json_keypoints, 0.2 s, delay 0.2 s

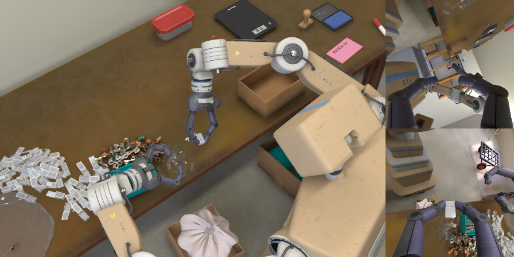R 447 -7 179, -30 52 -80, 44 82 37, 12, tips 0 -14 145, 0 15 146. L 461 96 196, -20 -92 -34, 88 -32 34, 36, tips 0 23 128, 0 -29 131. Camera -103 696 1365, 39 -48 -78, -82 -57 -6
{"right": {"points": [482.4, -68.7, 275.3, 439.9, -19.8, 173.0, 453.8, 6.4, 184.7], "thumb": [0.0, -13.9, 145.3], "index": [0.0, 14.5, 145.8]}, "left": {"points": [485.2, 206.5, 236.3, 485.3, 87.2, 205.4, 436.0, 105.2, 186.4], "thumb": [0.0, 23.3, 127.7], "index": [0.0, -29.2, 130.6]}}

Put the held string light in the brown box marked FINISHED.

{"right": {"points": [461.3, -146.6, 275.2, 433.9, -89.2, 173.0, 447.6, -75.4, 179.1], "thumb": [0.0, 13.5, 130.1], "index": [0.0, -26.9, 118.1]}, "left": {"points": [492.7, 236.0, 247.9, 495.6, 115.7, 218.0, 440.6, 135.8, 196.8], "thumb": [0.0, 29.3, 129.7], "index": [0.0, -29.7, 130.3]}}
